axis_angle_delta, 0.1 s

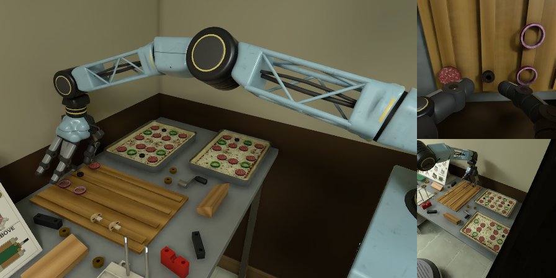R 1002 129 950, 5 3 -100, -14 99 2, 31, tips 0 -29 176, 30 120 162, 0 26 178, -30 123 159. Camera 175 573 1515, 51 -72 -46, -79 -61 8

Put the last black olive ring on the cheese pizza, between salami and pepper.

position: 0.2 0.3 -0.3; rotation: 0.02 -1.00 0.06 0.4; gripper: 3.2; thumb: 0.0 0.0 0.0; index: 0.0 0.3 -0.3; middle: 0.0 0.0 0.0; ring: 0.0 0.2 -0.2
